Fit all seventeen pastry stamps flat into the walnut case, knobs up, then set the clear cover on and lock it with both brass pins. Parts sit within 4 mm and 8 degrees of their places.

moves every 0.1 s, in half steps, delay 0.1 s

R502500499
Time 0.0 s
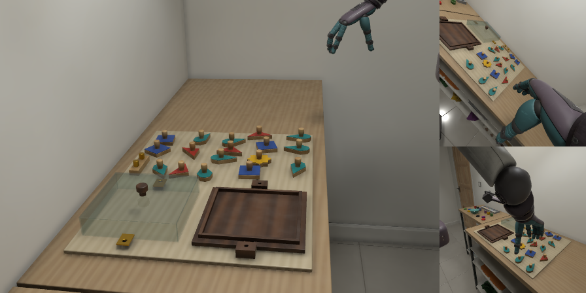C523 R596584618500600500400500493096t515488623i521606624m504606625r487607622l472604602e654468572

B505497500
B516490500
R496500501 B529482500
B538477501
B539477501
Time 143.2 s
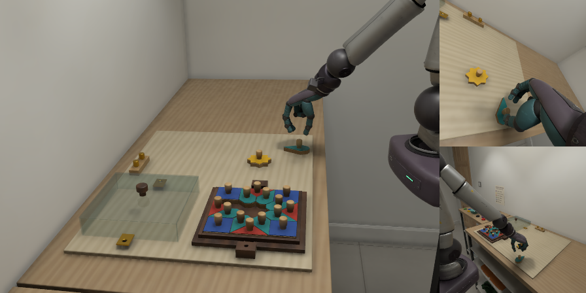C523 R553636587500600500423500564032t515523625i523571626m507570625r490541566l479539559e631520542

R504514509500502500500
hold
hold
hold
R500514500t500506500i500494500m500495500
R500530500
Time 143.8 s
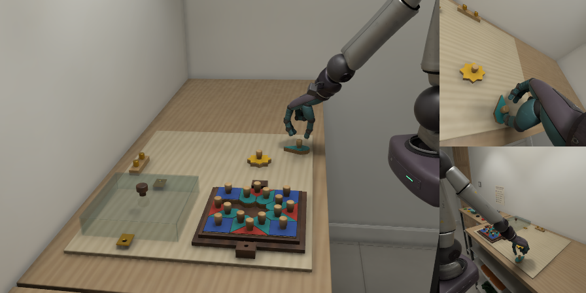C523 R554639589500600500424500565032t515523625i523571626m507570625r490541566l479539559e625520542

R500536500t500505500i500494500m500495500
R500528500t500505500i500494500m500495500
R501516502t500504500i500494500m500495500
Rt500505500i500494500m500495500
Rt500505500i500494500m500495500
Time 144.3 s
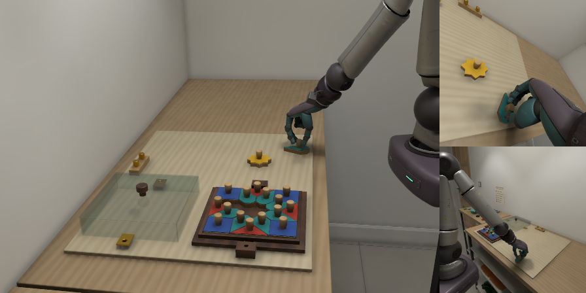C523 R554645588500600500424500565015t515531625i523561626m507562625r490541566l479539559e614522537

Rt499500500i500494500m500498500
Rt500504498i500497498
Rt501509497i499497498m499497498r500500498l500500498
Rt501512496i499497498m499496498r500500497
Rt501509498i499497499m500497498r500500497l501500497
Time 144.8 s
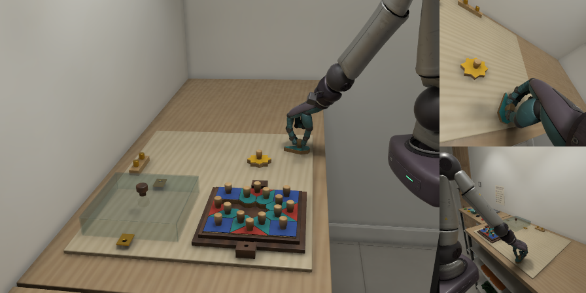C523 R554645588500600500424500565011t515532625i524557626m507560626r490541566l479539559e614522536

Rr500500497
Rm500496498r500500497l501501498
Rr500500497l500500498
Rr500500497l500500498
R502500499i499496498l500500498
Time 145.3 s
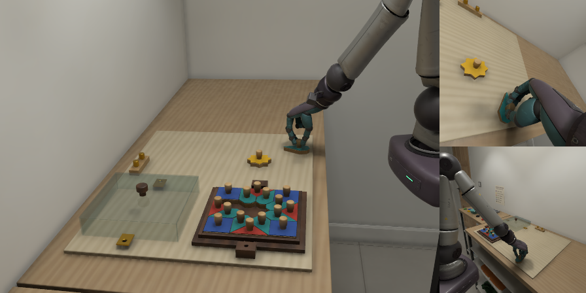C523 R554645588500600500424500565010t515534624i524558625m506560625r490540561l479540555e614522536

Rt501509497r500501497l500501498
Rl500501498
hold
R500488500i499495499m500495498r500501499l500501499
R500466500l500501499
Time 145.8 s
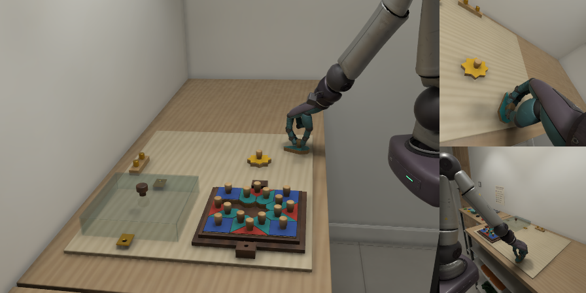C523 R554645588500600500424500565010t515534624i524558625m506560625r490541557l479541552e614522536

R493438490t501509497r499501499
R479410463500504500500t501510497r499501499
R460404430500506500500i499495498
R442422399500508500500
R428448382500510500500
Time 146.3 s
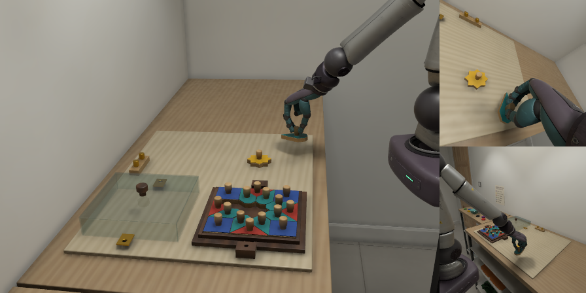C523 R550631583500600500425500567010t515534624i524558625m506560625r490542556l478542551e633520542

R421472372500512500500
R419488369500514500500
R419496366500514500500
R419500366500514500500e412512459
R420500368500512500500
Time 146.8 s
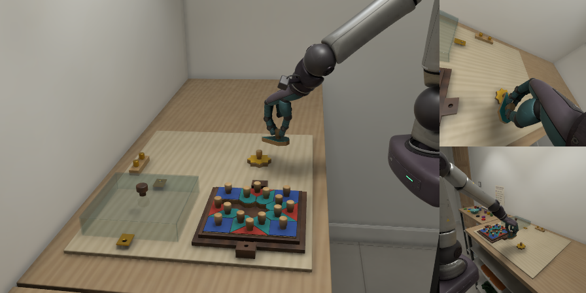C523 R532624555500600501432499573010t515534624i524557625m506560625r490542556l478542551e625520539

R422500369500512500500
R420500368500512500500
R420500368500512500500
R420500368498512501500
R427512380498512501500
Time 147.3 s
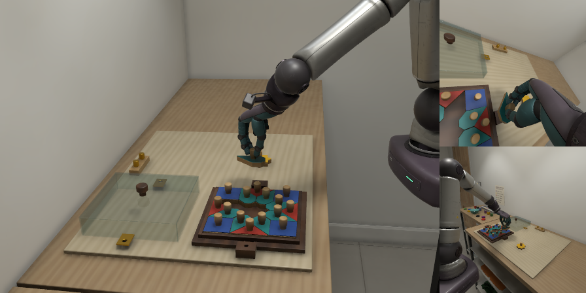C523 R515624527500600502439499579010t515534624i524557625m506560625r490542556l478542551e604526526

R444542405498510501500
R462566436
R481570470
R493556490
R501530502501500502500
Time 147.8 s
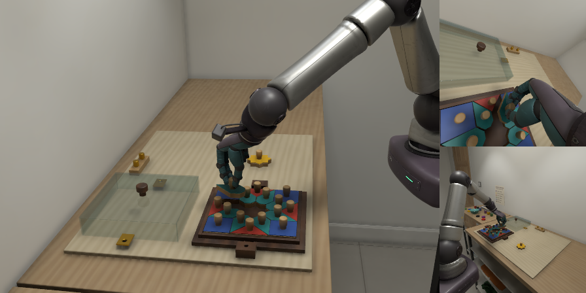C523 R501634504501600501445499584010t515534624i524557625m506560625r490542556l478542551e589538513

hold
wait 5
R502498503
hold
hold
R502502503498502501500
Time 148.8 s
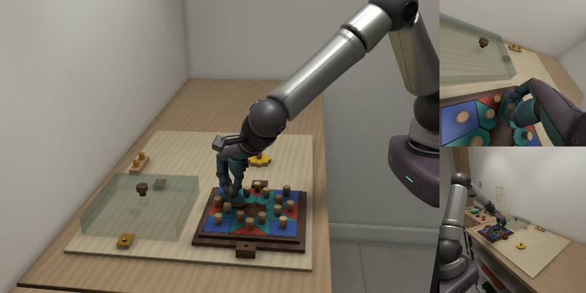C523 R501638504500600502445498584010t515534624i524557625m506560625r490542556l478542551e588539512

R502506503500502503500
R502512503
R501516502
R500518503
R498516504m500494497
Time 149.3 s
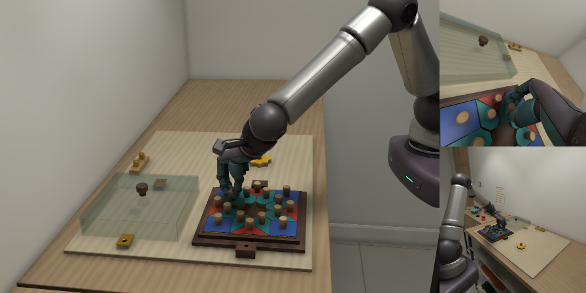C523 R501640505499600502446498584010t515534624i524557625m506560625r490542556l478542551e587540511

R498510504
R501506504
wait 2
Rt501508498i499496499m499496499
R501500502t500503500i500499500m500499500
Rt500499500i500501500m500501500
R502496503t500497500i500503500m501503500
R503472505t500495500i500505500m500505500
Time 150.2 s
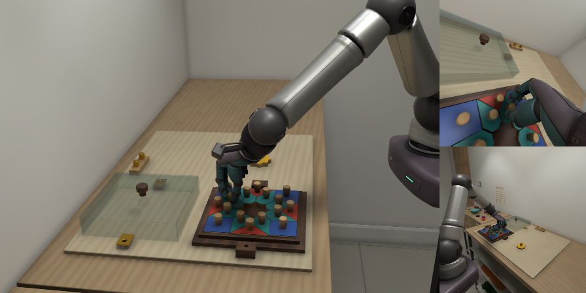C523 R500642505499600502446498584012t515532624i524558625m507561625r490542556l478542551e586541511

R508446514498498501500t500490500i500513500m500511500r500500503l500498504
R518434553498494501500t500492500i500510500m500507500r500499504l500499503
R531440598499488498500t500496500m500504500r500498507l501498506
R542458635499484498500r500500504l501499504
R548476647499482498500r500500503l500500503
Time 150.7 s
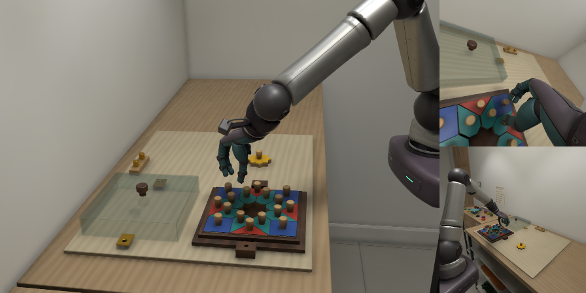C523 R504632516499600501442498581032t515523624i524570625m507570625r490541562l478539556e593534517

R552490652500482500500r500500502l500500502
R550496653500482500500r500500502
R551502655499480498500r500500502
R550508653499482498500l501500501
R547518641500482500500r500499501
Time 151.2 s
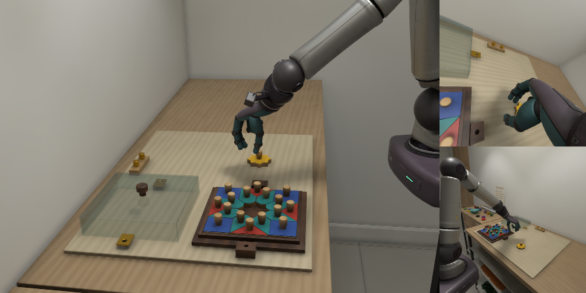C523 R515630550500600500430500572032t515523624i524570625m507570625r490541565l478539559e606525532

R541528623500486500500
R531540588500490500500
R519542555500494500500
R509530523
hold
